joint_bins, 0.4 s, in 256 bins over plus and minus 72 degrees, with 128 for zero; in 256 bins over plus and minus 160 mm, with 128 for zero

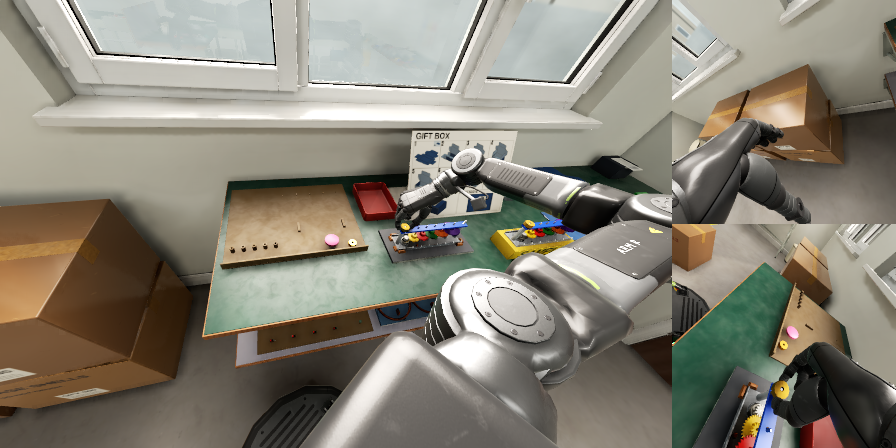R joints 88 116 -95 97 130 -65 -82, 252 -555 95, 0 -1 -100, 65 76 -1, 10, tips 14 30 124, 16 65 125, 6 43 69, -10 40 62, -21 40 56. L joints 111 66 -84 128 72 -83 63, 451 241 248, 0 0 -100, -100 0 0, 96, tips 15 12 123, 21 -106 124, 4 -106 125, -13 -107 122, -28 -104 102. Torso joints 196. Base. Head -46 41. Camera 120 -62 560, 42 -54 -73, -71 -70 10

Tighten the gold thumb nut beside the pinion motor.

105 143 133 154 108 181 199 0 128 128 128 128 128 128 128 128 125 128 128 127 127 128 126 128 128 128 128 128 128 128 255 128 128 128 128 128 128 128 128 128 128 128 128 128 128 128 128 128 128 128 128 128
